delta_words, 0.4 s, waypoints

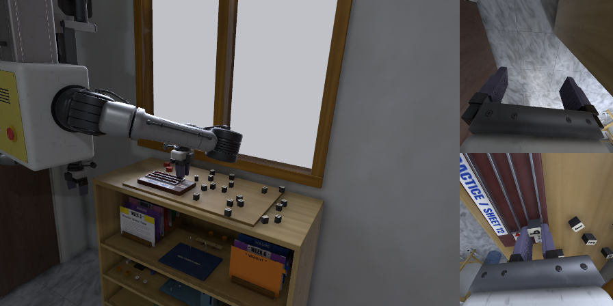R -170 456 1164, 0 100 0, 46 0 89, 19. L -693 631 1317, 0 100 0, 82 0 -58, 94. Base. Camera 1326, 2 29 96, 100 -6 0

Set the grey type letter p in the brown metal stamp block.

R right 1 near 1 tipaway 0 close 19 L near 1 B500500500
